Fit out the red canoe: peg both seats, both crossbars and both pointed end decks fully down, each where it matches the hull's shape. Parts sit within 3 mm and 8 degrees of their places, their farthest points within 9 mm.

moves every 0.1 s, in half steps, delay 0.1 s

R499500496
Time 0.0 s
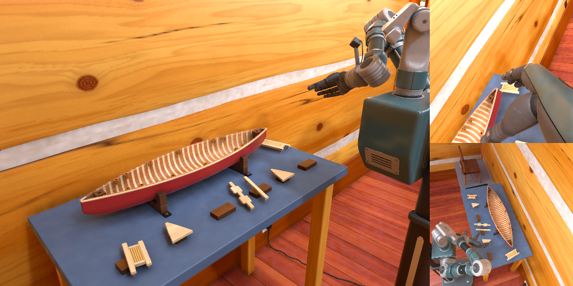C524 R585578539415539534544520587096t515488623i521606624m504606625r487607622l472604602e649531567

Rm500498500
Ri498500500m500481499r500489501l500498501
Ri496500500m500456485r500458494l502476507
Ri495500500m502445462r502437467l506446496
Rm502460456r503450448l507439468
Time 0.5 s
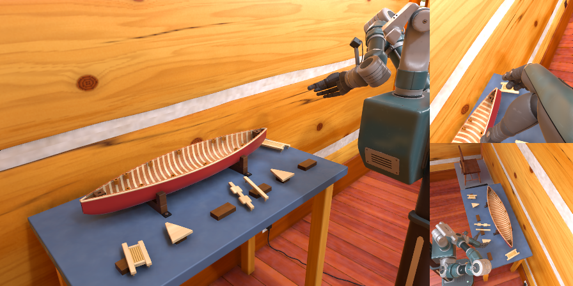C524 R585578539414539534544521587085t515488623i518605624m504572617r487576620l473589608e649531567

Ri498500500l505462455
Rl501489465
Rm500499494l500500486
Rm500500495r500501495l501500495
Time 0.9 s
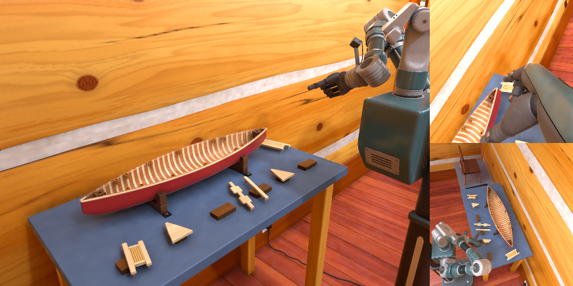C524 R585578539415539534544521587071t515488623i515605624m506543579r490539571l478538564e649531567

Rl501501497 B500503501
Rl500501497 B500511503
Rl500501499 B499523506
B498534510
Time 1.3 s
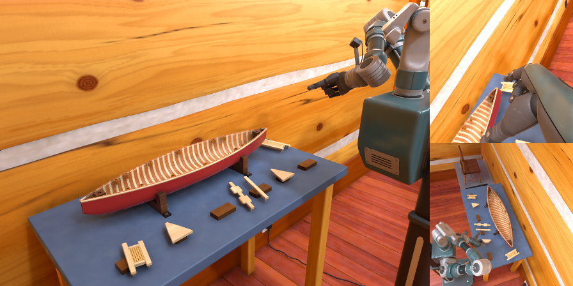C524 R583578538414539533543521588072t515488623i515606624m506544574r490540566l479539560e644531564

B497545513
B497553515
B497559516
B497562517
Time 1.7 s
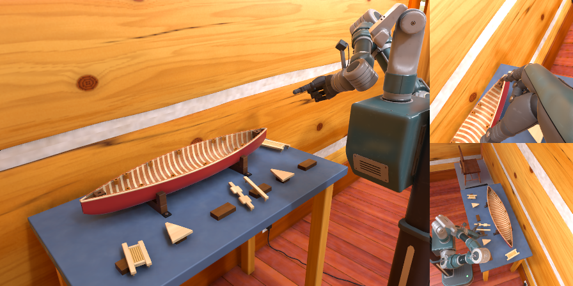C524 R564578523413539530540520589072t515488623i515606624m506544574r490540566l479539560e623531551

B497564518
B497564518
B496562517
B496558516
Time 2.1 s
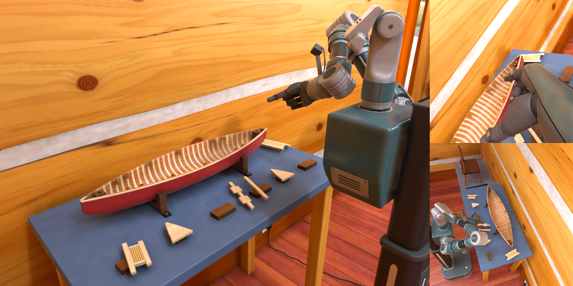C524 R539578503412539525535520591072t515488623i515606624m506544574r490540566l479539560e598531534

B497552515
B498544513
B499535510
B499524506
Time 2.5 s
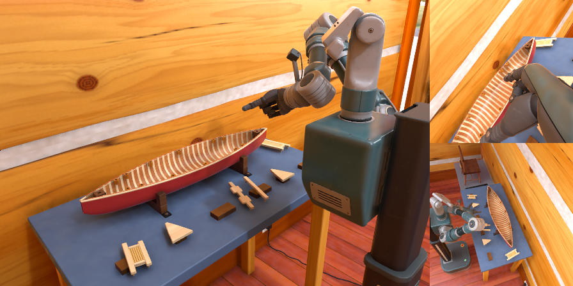C524 R521578486411539522532520593072t515488623i515606624m506544574r490540566l479539560e580531521

B500513503
hold
hold
hold
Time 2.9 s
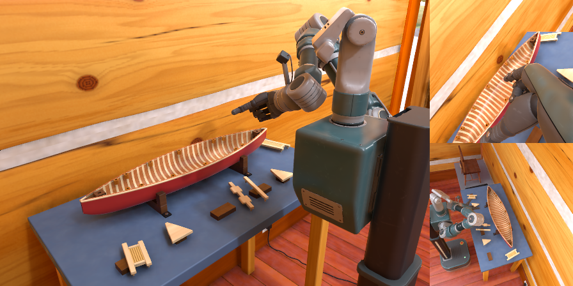C524 R517578482411539521531520593072t515488623i515606624m506544574r490540566l479539560e577531519

hold
hold
hold
hold
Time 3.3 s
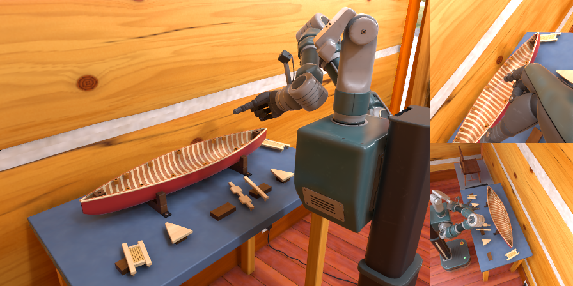C524 R517578482410539521531521593072t515488623i515606624m506544574r490540566l479539560e577531519

hold
hold
R487486519500494497500e547496516
R473474546501486492500e578518546
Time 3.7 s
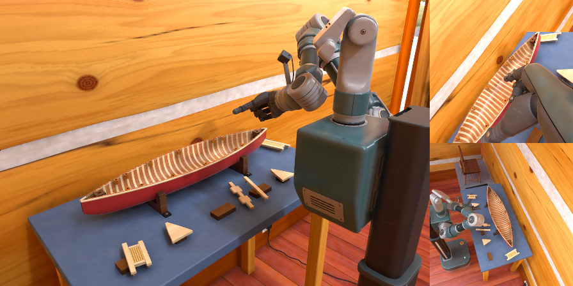C524 R517578483411540520530520593072t515488623i515606624m506544574r490540566l479539560e580531520

R471470577501480487500
R472480600501476484500
R483496612502474486500
R497516612505472487500
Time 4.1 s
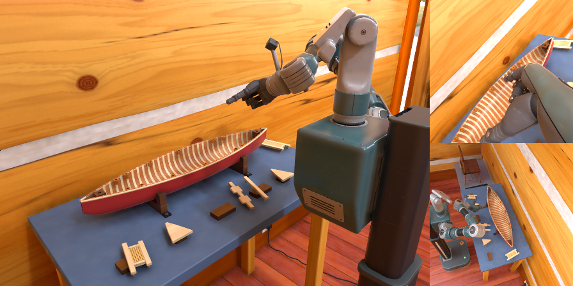C524 R511573500412548507518518597072t515488623i515606624m506544574r490540566l479539560e602545535

R513536606505472487500
R524552598505472487500
R533562589505474487500e622588503
R540568582507474485500e616578488
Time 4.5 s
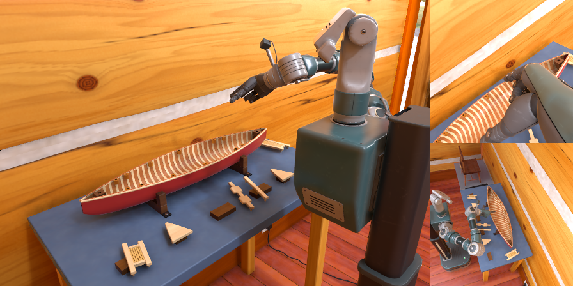C524 R514582521418556491499514599072t515488623i515606624m506544574r490540566l479539560e627564540

R546574573507474485500
R550578565507472485500
R554580557508472487500
R557582550508474487500
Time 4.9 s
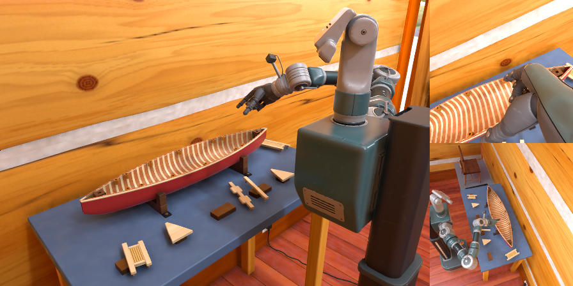C524 R524598536427564478481511597072t515488623i515606624m506544574r490540566l479539560e648579534

R561584543511474488500
R563584534511472488500
R567586526511472488500
R570586520511472488500
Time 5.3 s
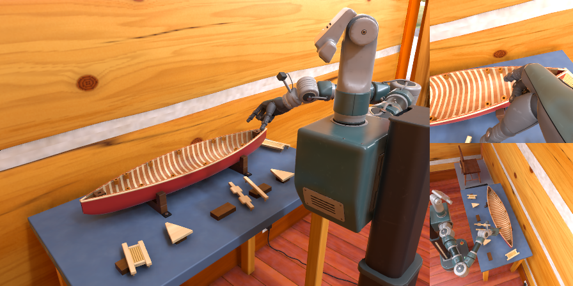C524 R537616545437572469463507592072t515488623i515606624m506544574r490540566l479539560e661587525

R570584510512472489500
R572584498512474489500
R575580485512472489500
R575574475512472489500e540514445
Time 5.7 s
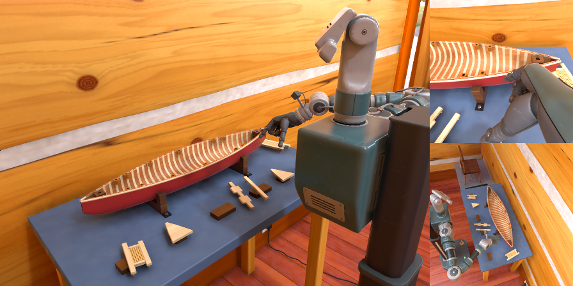C524 R553634547449578464446503584072t515488623i515606624m506544574r490540566l479539560e670590515

R564560470511476492500
R547544470509482496500
R527526479505490497500
hold
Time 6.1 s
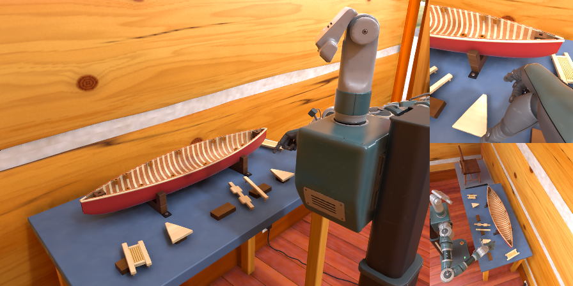C524 R566646542458583463434500575072t515488623i515606624m506544574r490540566l479539560e676592506

hold
hold
hold
R498498497
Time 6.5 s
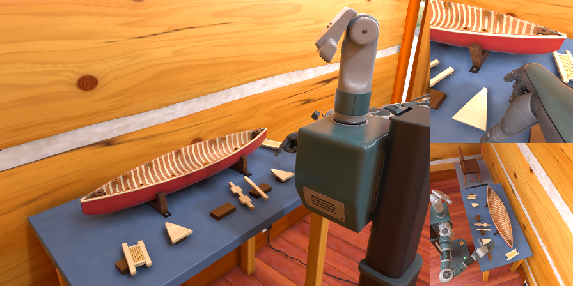C524 R566647542459583463433500575072t515488623i515606624m506544574r490540566l479539560e676592506

hold
R497498495
hold
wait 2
R481508484
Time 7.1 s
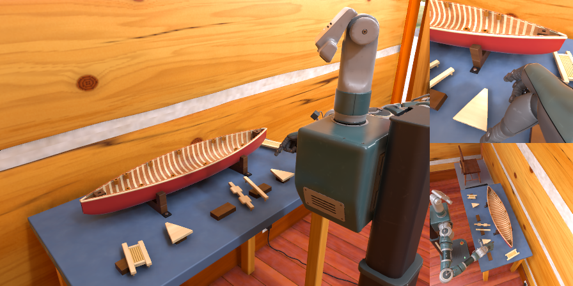C524 R566646541459583463433500575072t515488623i515606624m506544574r490540566l479539560e676592507

R465516471
R457526466500500503500
R463532472
R476532480
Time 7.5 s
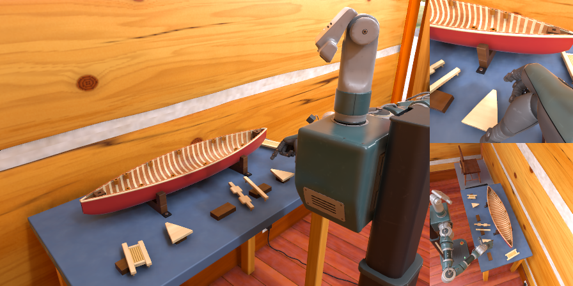C524 R559651536458583463433500575072t515488623i515606624m506544574r490540566l479539560e672591513

R490530490t500503501i500498501
R498528494t500505501i500496501
R499522496i500495501
R499514496t500505501i500495501
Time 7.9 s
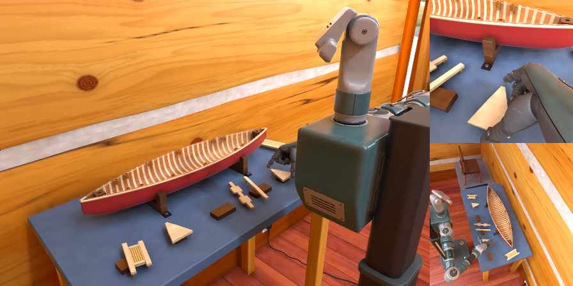C524 R557657535458583462433500575065t515492624i515600625m506544574r490540566l479539560e670590515

Rt500506500
Ri500505498
Rt500501500
Rt499505501i499498500r500500499l500500499
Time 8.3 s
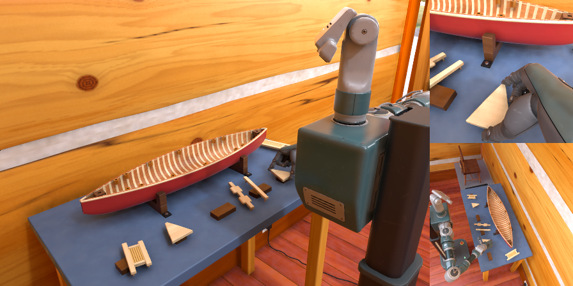C524 R557658535458583463433500575059t516496624i516597626m506544574r490540566l479539560e670590516

Rt500511502i500491502m501500497r500500497l500500497
Rt500516502i500487502l501500497
Rm500500497r500500497
Rt500516501m500500497r500500497l501501497
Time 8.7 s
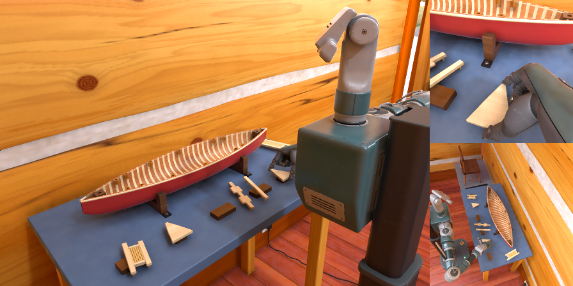C524 R558658535458583463433500575056t515499625i515595627m507544571r490540563l479539557e670590515

Ri500488502m500500497r500500497
R499496498t500514501m500500497r500500497l500500498
R499482498i500486502m500500497r500500497l500500498
R499468498500502500500
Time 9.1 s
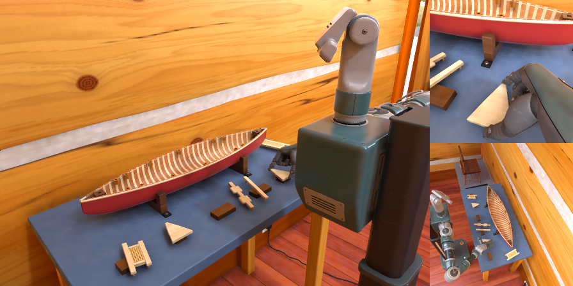C524 R558657535458583462434500575055t515499625i515596627m506544567r490540560l479540554e670590515

R498456504500514500500m500500497r500501497l500501498
R496452512500528500500
R494452519500536500500
R493454522500538500500m500501498r499501499l500501499
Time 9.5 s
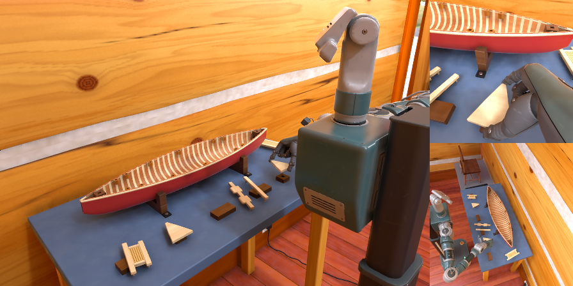C524 R557647538452583470447500585055t515499625i515596627m506544564r491541557l479541552e672591513

R494456526500538500500
R492458527501536502500
R492458527501536502500r500501499
R492458527500538500500
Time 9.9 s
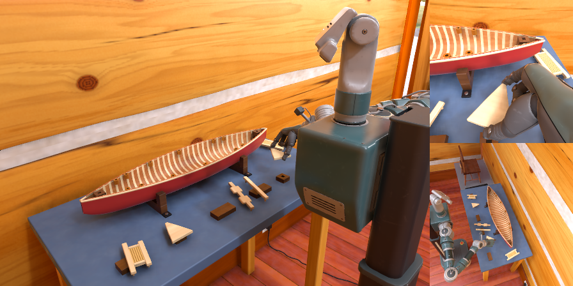C524 R555639544446582484471500596056t515499625i515596627m506545563r490542556l478541551e671590514

R491458528500538500500
R491458528500536500500
R492460530500536500500
R492462530500536500500
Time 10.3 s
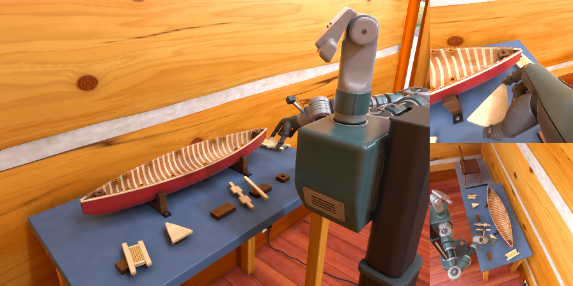C524 R554630552444583498498501600056t515499625i515596627m506545563r490542556l478541551e665588521

R490462531500536500500
R490462531500538500500e456476535
R490464534500538500500e452468536
R488466535500536500500e451470534
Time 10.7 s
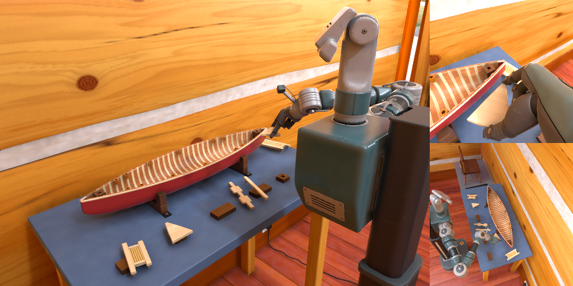C524 R552623560445583513525501597056t515499625i515596627m506545563r490542556l478541551e655583529

R489470537500536500500
R489476540500536500500
R488484542502536499500
R487496541502538499500
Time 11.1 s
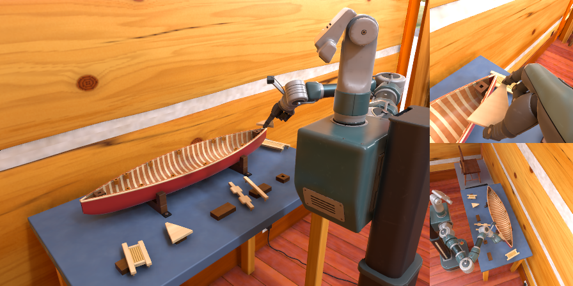C524 R550618570451583527549501587056t515499625i515596627m506545563r490542556l478541551e644578536

R488516535500538500500
R491530526500536500500
R495536513500530500500
R496530505500524500500
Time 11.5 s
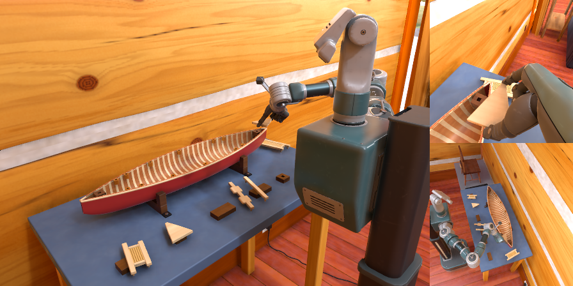C524 R548623577459583538570501572056t515499625i515596627m506545563r490542556l478541551e632577541

R499518498
hold
hold
hold
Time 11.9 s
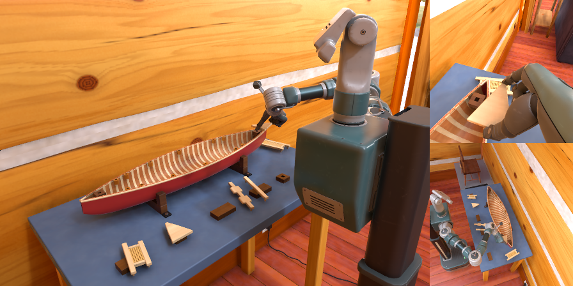C524 R548626577462583541574501568056t515499625i515596627m506545563r490542556l478541551e629578542

R493502522
R488506545502500499500
R484510557500502497500
R484512555
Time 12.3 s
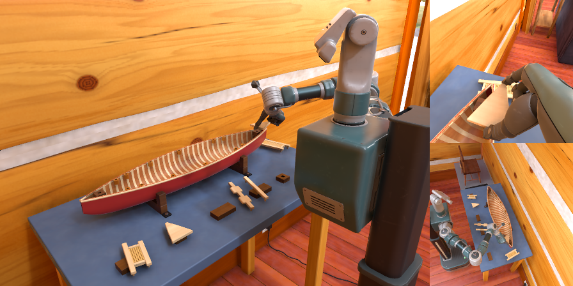C524 R546627585462583541574500567056t515499625i515596627m506545563r490542556l478541551e627578543

R490516538
R495518521
R497512507e494500502
R500504500
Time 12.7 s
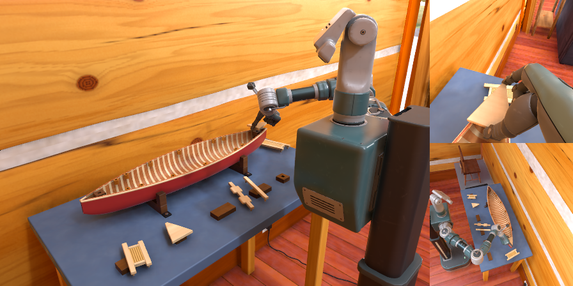C524 R544631591463583541574500567056t515499625i515596627m506545563r490542556l478541551e624579544

hold
hold
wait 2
R499500498
R499504498500498500500
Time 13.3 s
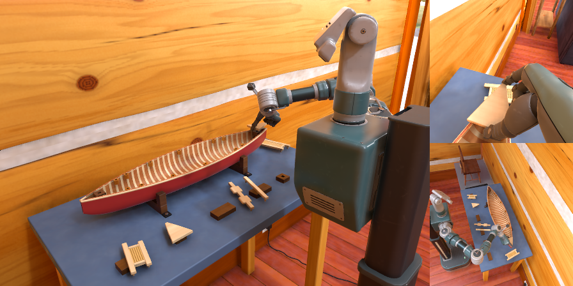C524 R544631591463583541574500567056t515499625i515596627m506545563r490542556l478541551e624579544

R500506497
R502506499
R502504499
R500504500
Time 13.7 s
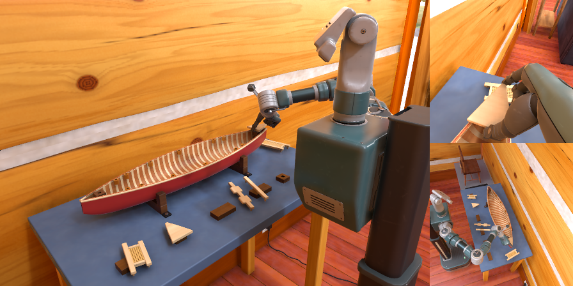C524 R544632592462583540573500568056t515499625i515596627m506545563r490542556l478541551e625579544

R500504497
R500504497
R500506497
R499508496
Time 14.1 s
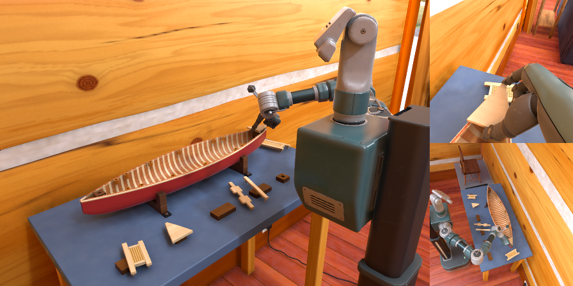C524 R544633592462583540573500568056t515499625i515595627m506545563r490542556l478541551e625580544

R499508496
R499510496
R500510497
R499510498
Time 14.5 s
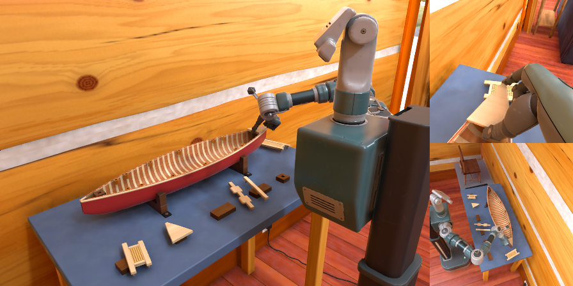C524 R544635591462583541573500568056t515499625i515596627m506545563r490542556l478541551e624580544

R500510497
R500498497
hold
hold
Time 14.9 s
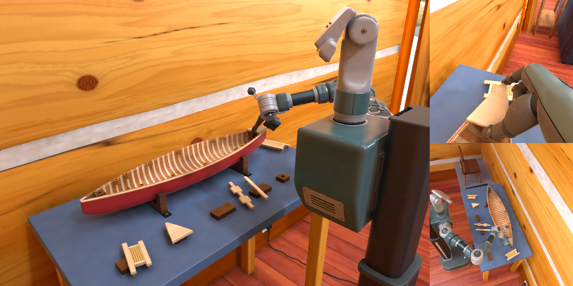C524 R544635591462583541573500568056t515499625i515596627m506545563r490542556l478541551e624580544

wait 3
R499504498
R499508498t500510501i500490502
R500506497t500503501i500497501
R500502497t500499500i499500500
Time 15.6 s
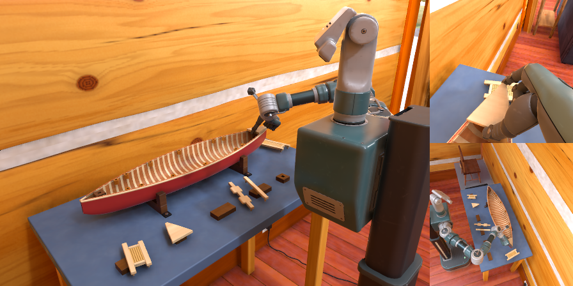C524 R545635591462583541574500568057t516498625i516597627m506545563r490542556l478541551e624581544

R499498498i499500500
R499492498t500499500i500501500
Rt500499500i501502499
Rt500498500i501503499
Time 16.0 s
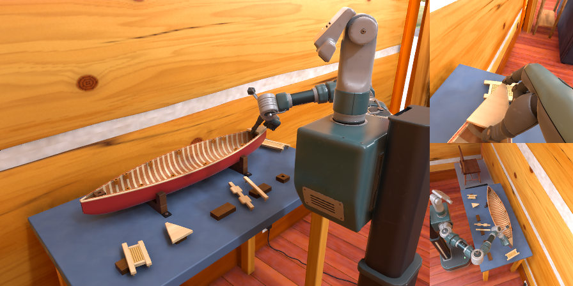C524 R545635592462583540573500568061t516495625i515597626m506545563r490542556l478541551e624580544

R499498496i500504499
hold
hold
Rt500497499m500499505r500500503l500499502
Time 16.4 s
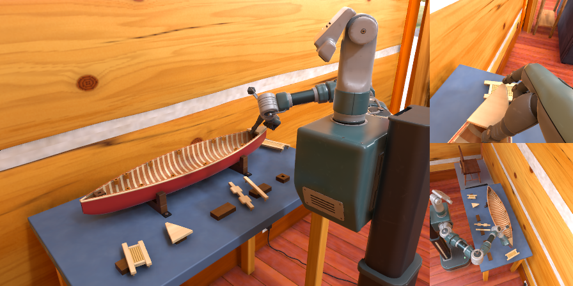C524 R544635591462583540573500568064t515494625i516601625m506545563r490542556l478541551e624580544

R500490497t500504500i500496500m500499511r500498510l501498508
R500472497
R516466499495498493500t500505500i500496500m500500506
R544478504484492484500t500501500
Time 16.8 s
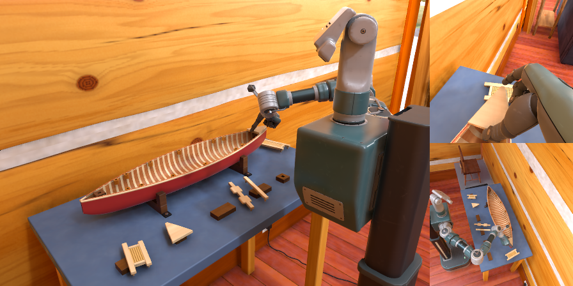C524 R546631591463584539573500568057t516498625i516596625m506543574r490540566l479539559e626579543

R568494506478490479500t500506501i500493501m500500499r500500499
R579508508476488476500t500501500i500499500m500500501r500499500
R579520508474488474500t500507501i500494501m500500499r500500499l500500499
R575530509476488473500t499498499i499502499m500500501r500500501l500500501
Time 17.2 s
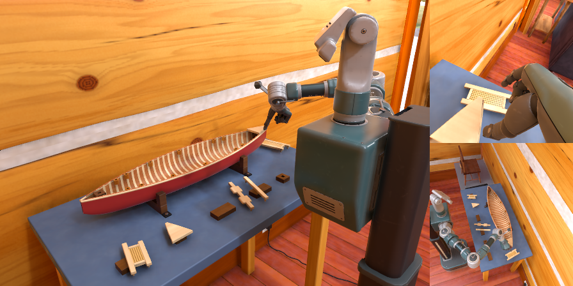C524 R562632593476595521567500574052t516501625i516593626m506543574r490540565l479539559e636579540

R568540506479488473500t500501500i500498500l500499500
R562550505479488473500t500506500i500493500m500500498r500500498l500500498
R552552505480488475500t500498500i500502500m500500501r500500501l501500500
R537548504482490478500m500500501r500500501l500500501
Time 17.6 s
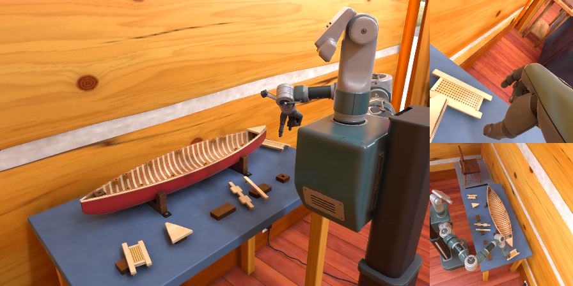C524 R575643594494600504560500580046t515505625i515588626m506543573r490540565l479539558e639581539

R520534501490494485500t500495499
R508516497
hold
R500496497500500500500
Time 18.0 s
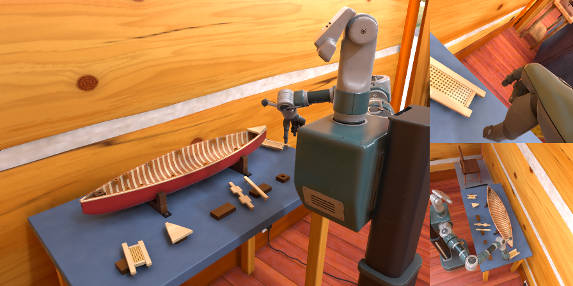C524 R578647595500600500558500582054t515500624i515594626m506543575r490540566l478539560e639582539

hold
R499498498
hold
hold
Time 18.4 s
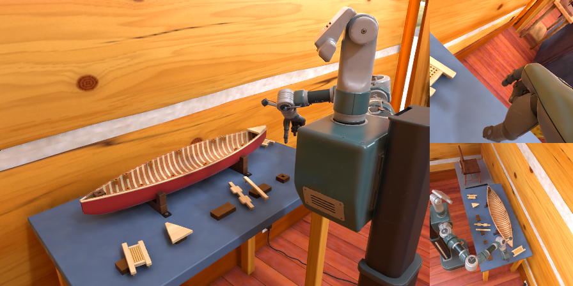C524 R578647595500600499558501582054t515500624i515594626m506543575r490540566l478539560e639582539

hold
hold
R495476506e494488502
R487450519e482476505
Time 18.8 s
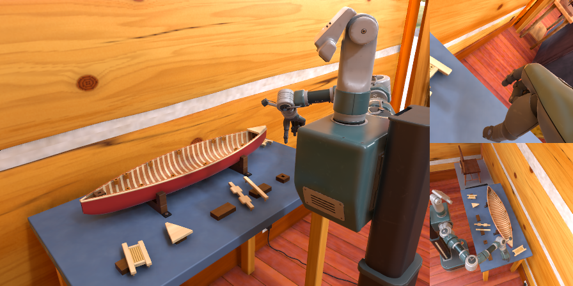C524 R578646595500600499558501582054t515500624i515594626m506543575r490540566l478539560e638581539

R478428535e474476508
R474422547e462476512
R471426559
R466438567
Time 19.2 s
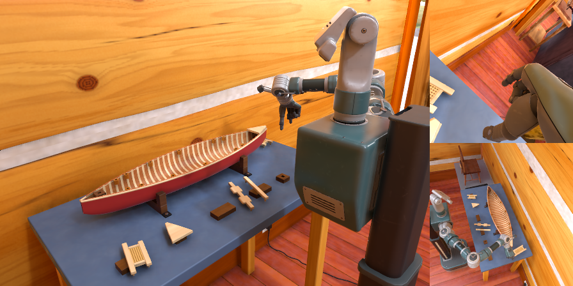C524 R573631606500600499558501582054t515500624i515594626m506543575r490540566l478539560e630575542

R458476569
R452518560
R457560537
R468584513
